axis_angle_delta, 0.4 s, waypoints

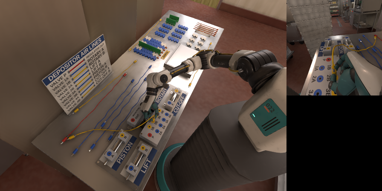R 339 -238 909, -25 62 -75, 90 43 5, 3, tips 18 34 106, 18 59 108, 7 45 63, -10 43 56, -22 41 51. Base. Camera 548 118 1688, -20 -55 -81, -96 25 7

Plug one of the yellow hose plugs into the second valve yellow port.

position: -0.1 0.0 -0.6; gripper: 0.0; thumb: 0.0 0.5 -0.2; index: 0.1 -0.6 -0.3; middle: 0.0 0.0 -0.1; ring: -0.1 0.0 0.0; little: 0.0 0.0 0.0
base: 0.0 0.0 0.0
